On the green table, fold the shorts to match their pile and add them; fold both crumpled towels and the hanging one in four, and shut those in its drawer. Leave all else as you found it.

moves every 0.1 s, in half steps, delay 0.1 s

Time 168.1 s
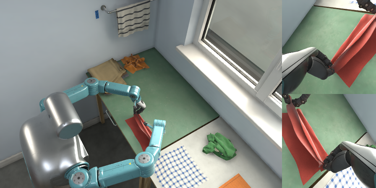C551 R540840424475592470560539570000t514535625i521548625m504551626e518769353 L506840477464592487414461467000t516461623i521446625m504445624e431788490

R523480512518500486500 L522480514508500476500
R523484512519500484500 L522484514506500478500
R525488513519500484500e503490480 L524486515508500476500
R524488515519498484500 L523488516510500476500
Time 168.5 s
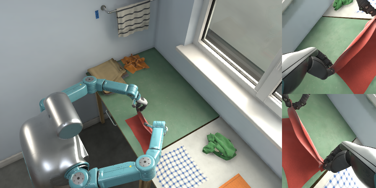C551 R545837427486598484564522574000t514535625i521548625m504551626e519767348 L511836480480598492409478465000t516461623i521446625m504445624e427788492

R525490513521500482500 L523490516510500476500
R525492513521500482500 L524492515509500475500
R525492513521500482500 L522494514509500475500
R523494512521500482500 L520496513509500475500
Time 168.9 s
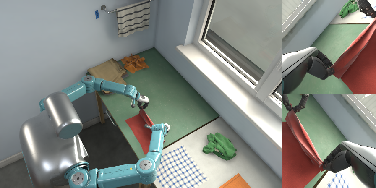C551 R551835431499600498565502576000t514535625i521548625m504551626e520767344 L517835484498600499407498464000t516461623i521446625m504445624e424789495

R520500510521500482500 L518500513509500475500
R516504508521500482500 L516502512509500475500
R515510507521500482500 L513508510510500473500
R513516506521500482500 L511516509510500473500
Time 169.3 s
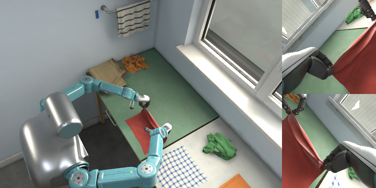C551 R555835433511598513564483575000t514535625i521548625m504551626e520771340 L521835487516598506408517465000t516461623i521446625m504445624e420793496

R505520503519500484500 L505520503509500475500e477526507
R498522496518500483500 L498522499509500477500
R484524488518500483500 L482524491509500477500
R472524480519500484500e494552456 L468526483508500479500
